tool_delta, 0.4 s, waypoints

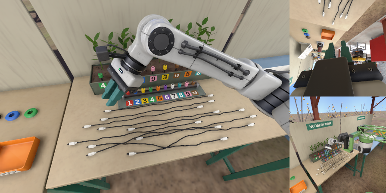R -111 297 239, -59 77 -27, 59 18 -79, 20. Base. Head -12 50. Camera 535, 0 77 64, 100 0 0

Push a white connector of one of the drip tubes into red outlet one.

R637462518522480542500 B500500500
